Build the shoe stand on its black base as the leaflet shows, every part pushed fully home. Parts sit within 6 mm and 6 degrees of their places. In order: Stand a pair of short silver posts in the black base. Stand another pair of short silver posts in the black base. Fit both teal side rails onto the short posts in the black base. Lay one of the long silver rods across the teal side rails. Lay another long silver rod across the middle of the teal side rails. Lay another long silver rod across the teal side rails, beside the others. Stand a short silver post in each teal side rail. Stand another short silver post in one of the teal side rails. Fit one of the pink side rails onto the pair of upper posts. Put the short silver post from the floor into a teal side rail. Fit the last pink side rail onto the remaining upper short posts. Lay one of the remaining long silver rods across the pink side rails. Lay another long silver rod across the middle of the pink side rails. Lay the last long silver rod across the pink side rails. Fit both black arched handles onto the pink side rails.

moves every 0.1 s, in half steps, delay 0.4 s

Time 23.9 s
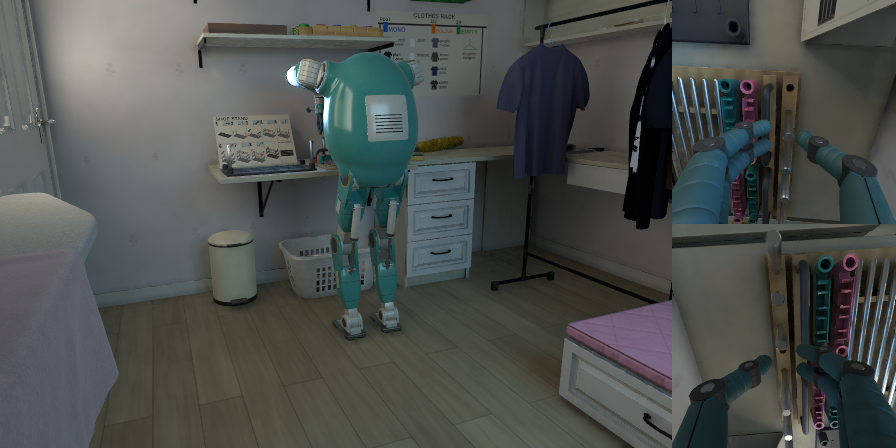C514 R529539935501600496535496407026t500478645i512522647m488521647e584462891 L477538915501600496465504594028t500523646i512478646m488478647e451470848

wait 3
R503510501502500499500t500504501i500495500m500495500 L503512503t500494500i500504500m500505500
R508522504 L505526507
R507540502t500504500i500495500m500495500 L504542505t500494500i500504501m500506500
R503550501t500505500i500495500m500495500 L501548502t500494500i500504501m500506500
R500544500t500506500i500495500m500495500 L500544500t500494500i500505500m500506500
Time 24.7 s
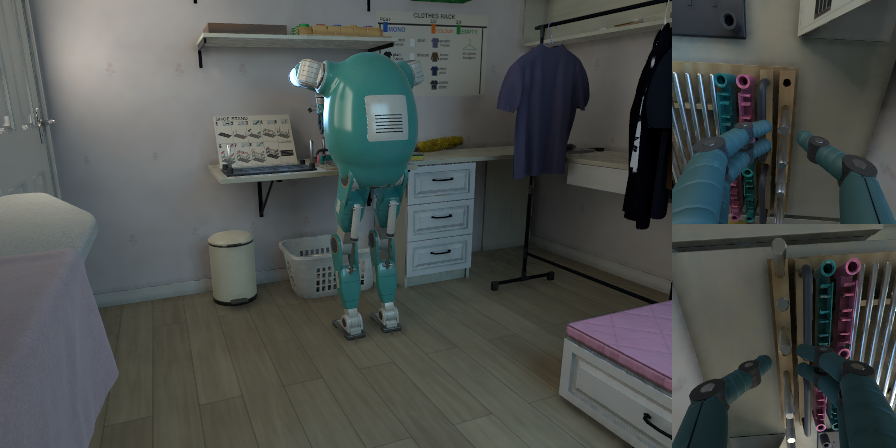C514 R529539935501600497535496407026t500478645i512521647m488521647e584462890 L478538916501600497465503594027t500523646i512478646m488478647e452470849

R500530500i500495500m500495500 L498530501t500495500i500506500m500506500
Rt500501500i500499500m500499500 L500514500i500506500
R500504500t500505498i500495499m500496499 Lt500495498i500504499m500503499
R500502500t500511495i500491497m500492497 Lt500490495i500507497m500506497
Rt500516493i500487495m500487495 Lt500488494i500508496m500507496
